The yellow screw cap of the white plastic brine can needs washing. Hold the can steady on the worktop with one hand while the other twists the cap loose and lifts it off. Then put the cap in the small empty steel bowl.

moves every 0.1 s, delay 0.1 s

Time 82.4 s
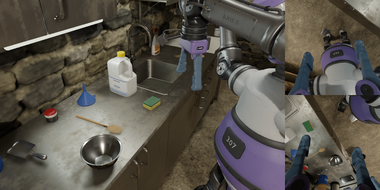C533 R552568459500600500524500403100e599541517 L536576386500600500476500597100e583538324

hold
R499501503500502501500
R497504509501506503500
R493508519501513506500
R488513530501521511500
R484517540500528515500
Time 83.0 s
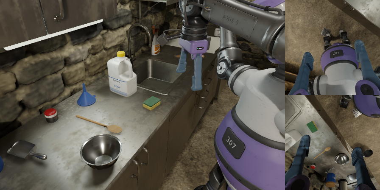C533 R550571465493600501509502400100e601543520 L536576386500600500476500597100e583538324

R481520548499532517500e524531524
R480522552497535519500e525537525
R479522552495535521500e524542525
R479521552493534522500e523544521
R480521553491534522500e527544516
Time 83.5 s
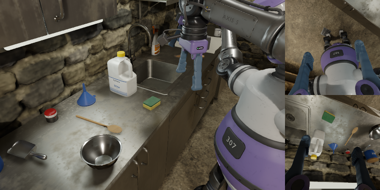C533 R538582491462592508450486415100e613562534 L536576386500600500476500597100e583538324

R480521552488533522500e531539508
R479521552487532522500e534532501
R477519548484532521500
R474516542479532520500
R470513535475532517500
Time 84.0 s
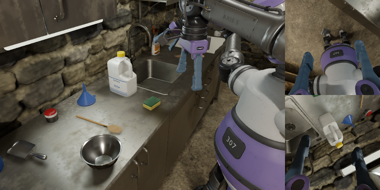C533 R525594518436575516425443467100e628582538 L536576386500600500476500597100e583538324

R466510528471533513500
R462508523468534511500
R461507520466534510500
R461506519466534510500
R460506519466535509500
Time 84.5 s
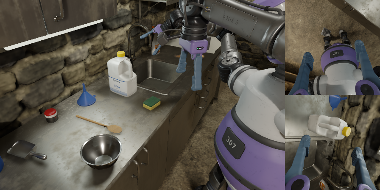C533 R505599531431570516445434551100e619583541 L536576386500600500476500597100e583538324

R460506518465535509500e460513509
R460507518465534509500e461516507
R463506518468532508500
R468505516473528507500
R476504511480521506500
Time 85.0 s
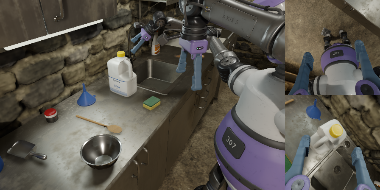C533 R483602540431571514502482598100e598590545 L536576386500600500476500597100e583538324

R485503507487514504500
R493501504493507502500
R498500502
hold
R500500500
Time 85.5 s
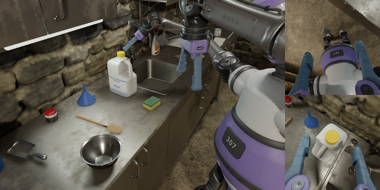C533 R477603543431571514520500598100e590593545 L536576386500600500476500597100e583538324

hold
R499500500500501499500
R497501500499502498475
R493504501499502497500
R489509502500502497500
R485516503500501498500
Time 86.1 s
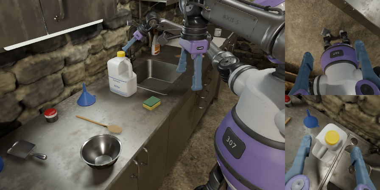C533 R476604543433573515522500598086e586595544 L536576386500600500476500597100e583538324

R483521504
R483522505
R485520504500500500500
R489516503
R493510502
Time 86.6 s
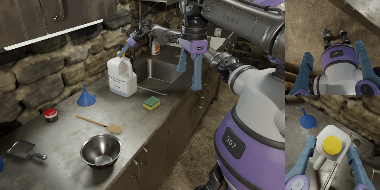C533 R467615545434574515522500597075e579600543 L536576386500600500476500597100e583538324

R496504501
R499501500
hold
R500500500500500500460
R500500500500500500460
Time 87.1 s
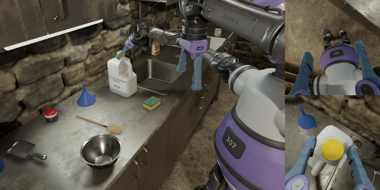C533 R465618545434574515522500597075e577602543 L536576386500600500476500597100e583538324

R500500500500500500460
R500500500500500500460
R500500500500501500490
R500500501500501500490
R500500500500500500490
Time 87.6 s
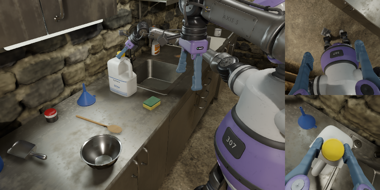C533 R465618545435574516523500597045e577602542 L536576386500600500476500597100e583538324

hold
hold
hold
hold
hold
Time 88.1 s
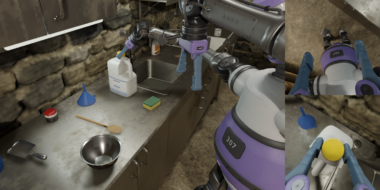C533 R465618545435574516523500597045e577602542 L536576386500600500476500597100e583538324

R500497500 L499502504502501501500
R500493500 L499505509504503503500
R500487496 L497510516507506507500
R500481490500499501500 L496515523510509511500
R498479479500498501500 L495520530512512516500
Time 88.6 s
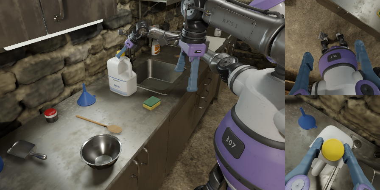C533 R464615544435574515523500597047e576603542 L534579392492599508483491598100e583539322

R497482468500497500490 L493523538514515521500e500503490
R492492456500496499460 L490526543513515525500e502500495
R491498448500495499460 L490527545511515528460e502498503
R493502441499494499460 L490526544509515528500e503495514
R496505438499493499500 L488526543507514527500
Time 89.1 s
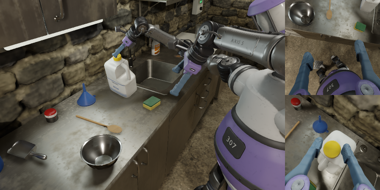C533 R462607523433574511516499599047e566608538 L529593414457583534520472594100e582540320

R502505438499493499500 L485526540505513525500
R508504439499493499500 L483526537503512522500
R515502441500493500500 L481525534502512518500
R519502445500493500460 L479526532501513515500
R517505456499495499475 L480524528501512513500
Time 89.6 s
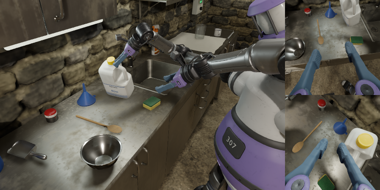C533 R467609490432574502503500600011e556612532 L520607435438559552552481583060e582538338

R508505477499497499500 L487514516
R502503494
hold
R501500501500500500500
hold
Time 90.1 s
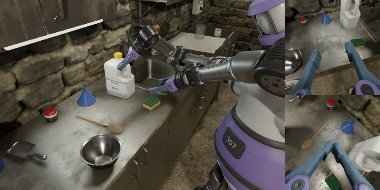C533 R471610481433574499499500600000e553614530 L515612440438553557560486579060e574545342

R499500501500500500540
R501498506500501500540
R502496514500502499540
R504493527500504499540
R505490540500506499540 L500500500
